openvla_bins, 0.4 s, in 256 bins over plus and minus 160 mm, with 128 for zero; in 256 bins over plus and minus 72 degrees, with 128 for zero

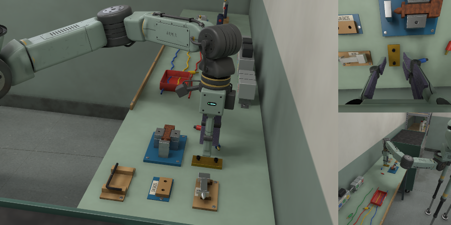R 92 72 975, -6 90 44, 18 -42 89, 43. Base. Camera 543, 6 -90 -44

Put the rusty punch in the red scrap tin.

102 94 146 124 183 155 90 128 128 128
